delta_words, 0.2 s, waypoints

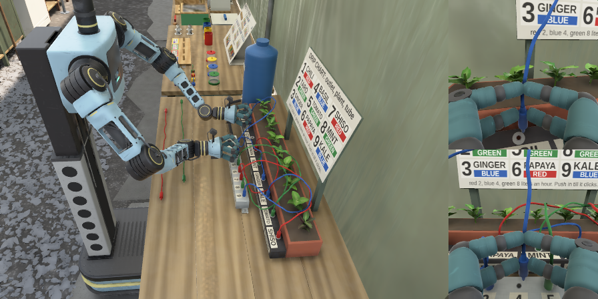R 97 824 1025, 100 -1 9, 9 -2 -100, 0, tips 19 -6 109, 19 7 109, -19 12 108, -19 -11 108. L 162 822 1251, 100 0 -6, -6 0 -100, 0, tips 19 6 109, 19 -7 109, -19 -12 108, -19 11 108. Base. Camera 926, 2 63 77, 100 -3 0

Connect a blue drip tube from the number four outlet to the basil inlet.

R down 2 tipaway 0t500505497i500492495m500493495r500507495 L down 3 near 1 tipaway 0t500495496i500508494m500507495r500493495 B500500500
